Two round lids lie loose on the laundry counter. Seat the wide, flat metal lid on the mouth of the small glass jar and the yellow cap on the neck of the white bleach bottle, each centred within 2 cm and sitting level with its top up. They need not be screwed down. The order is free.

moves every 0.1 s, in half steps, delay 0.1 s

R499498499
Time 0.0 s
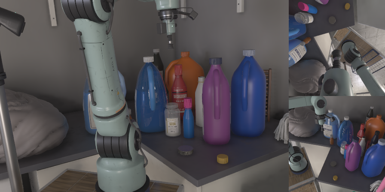C513 R525520500503600500545499411040e472483423

R500500500
R500508506500502497500
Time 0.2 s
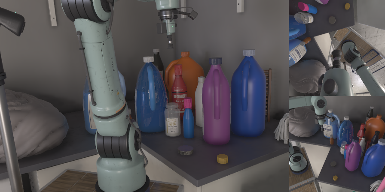C513 R525520500503600500545499411040e472483423

R502518515498506496500e494496519
R505532524497510494500e489492533
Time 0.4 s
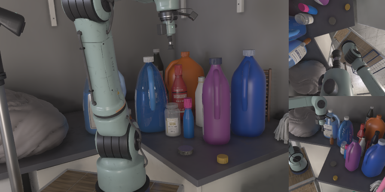C513 R526522502504600500543498410040e472483423

R510548533497514492500e488490543
R515562538495518490500e493488553
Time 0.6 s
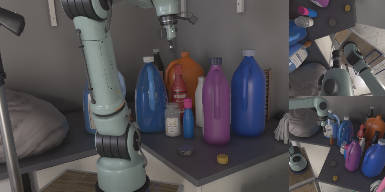C513 R527526505506600498539496408040e471482427

R520576540495520490500e496488561
R525592538497520492500e502488569
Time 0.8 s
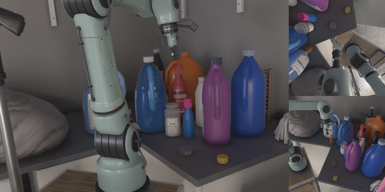C513 R529534509510599495532493406040e470481433

R529604534497522492500e511490572
R531614525498522493500e521492573
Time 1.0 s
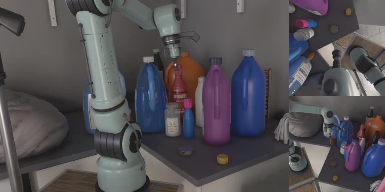C513 R532545514512599493524490403040e470479441

R528620517500520497500e532496569
R524622509503520500500e541498565
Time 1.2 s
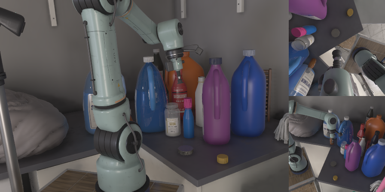C513 R535558517513599491516489402040e472478449

R518618501504522501500e548502557
R511614491504520504500
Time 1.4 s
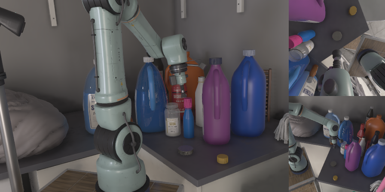C513 R538572518512599491508490401040e477478457

R504604487507518507500
R496590486509518508500e557508527
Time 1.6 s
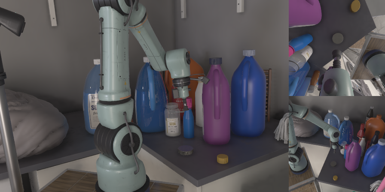C513 R539585517509599492501492400040e483479463

R492576485509516508500e556508516
R489564485509514508500e550508510
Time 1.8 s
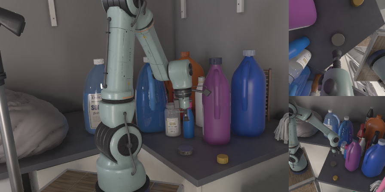C513 R539594515506600494494495400040e490480466

R488548489509512508500e539508508
R490532491506508505500e527506503
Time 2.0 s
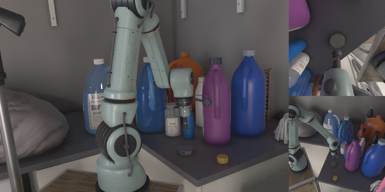C513 R538601514502600497489497401040e495481468

R493518493503504503500
R497506497503502500500
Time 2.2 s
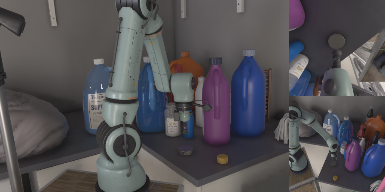C513 R537605513500600499487499401040e499481468

hold
hold
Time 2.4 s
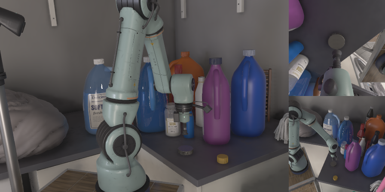C513 R537605513500600500486500401040e499481468

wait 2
R497498497
R496496496
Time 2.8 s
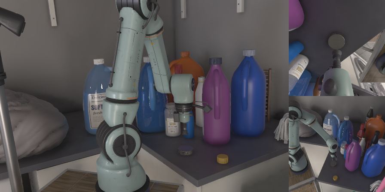C513 R537605513500600500486500401040e499481468

hold
hold
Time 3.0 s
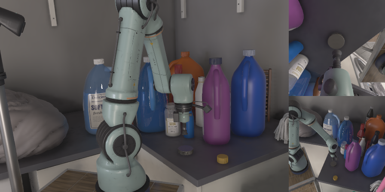C513 R536605513500600500486500401040e499481468

R500514500
R499532501
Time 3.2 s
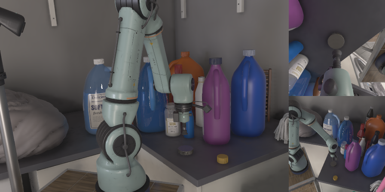C513 R537605513501600500486500401040e499481468

R500544503501500501500
R500548503
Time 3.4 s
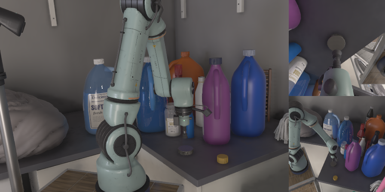C513 R537610513500600500486500401040e502482470

R497542500
R499532499
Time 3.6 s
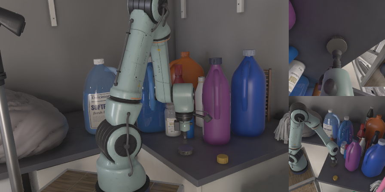C513 R537616514500600500486500401040e507484473

R499522499
R499514499500502500460
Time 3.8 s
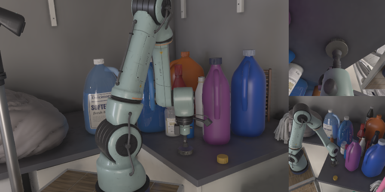C513 R537619514500600500486500401040e510486476

R499508499e498504517
R499504499e494502516
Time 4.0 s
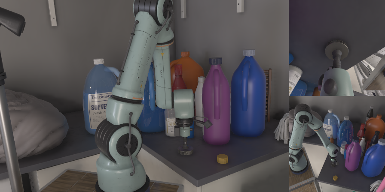C513 R537620513500600500485500401040e511487478

R499502499
hold
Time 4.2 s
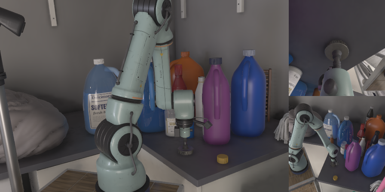C513 R537621514500600500485500401000e510487480

R499494499
R499488499
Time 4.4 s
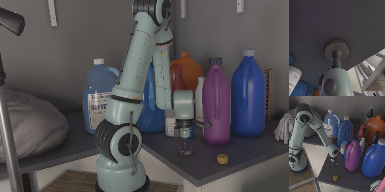C513 R537621513500600500485500401000e510487480

R499474499
R499462499
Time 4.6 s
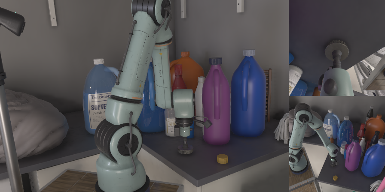C513 R537619514500600500485500401000e510486479

R499450499
R499446499
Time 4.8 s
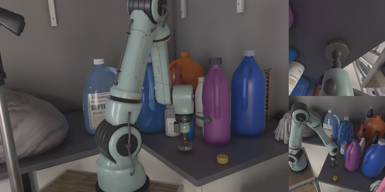C513 R537615513500600500485500401000e507485475

R499454499
R500468500
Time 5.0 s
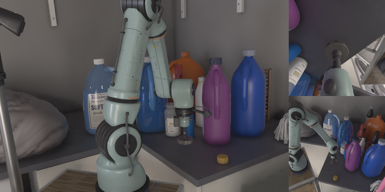C513 R537609513500600500485500401000e503483472

R500482500
hold
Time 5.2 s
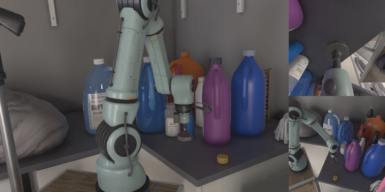C513 R537606514500600500485500401000e500482470

hold
hold
hold
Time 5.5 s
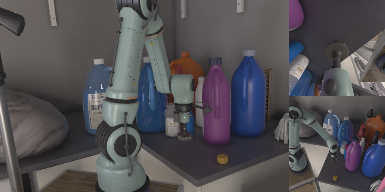C513 R537606513500600500485500401000e499482469

R494492503503498497500
R486482509507494493500
R478472515512490489500
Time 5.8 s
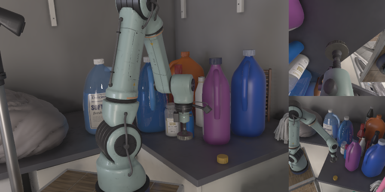C513 R536605514501600501486501401000e498481469

R473462521515488487500
R467452530519486485500
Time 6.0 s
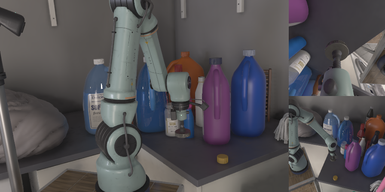C513 R534602516504600505490506401000e493480467

R461444534522484485500
R458438540522480485500
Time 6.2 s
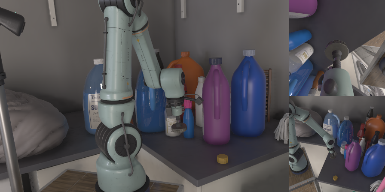C513 R531597519510599513495513401000e485479464

R458434546519478485500
R469432555516478488500
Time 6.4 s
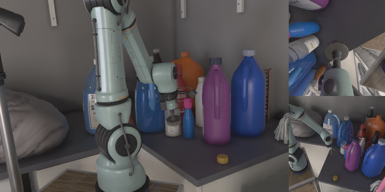C513 R526590523514597522504522402000e475478459

R480432563511478491500
R499434569497478497500
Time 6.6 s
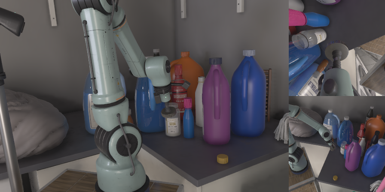C513 R522583529517594529513527405000e469479456

R514440574486478504500
R523452575480478507500
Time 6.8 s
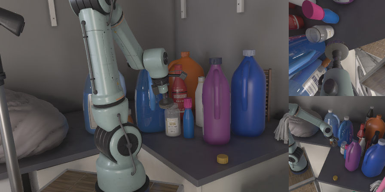C513 R521575537516594530522527406000e470479456

R528462574476480508500
R526482572474482508500
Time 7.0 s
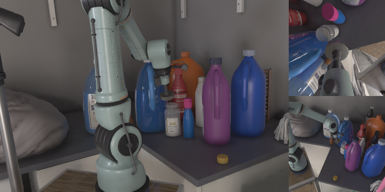C513 R524570546511596524529520407000e478478461

R525500568475482510500
R518514554479484508500
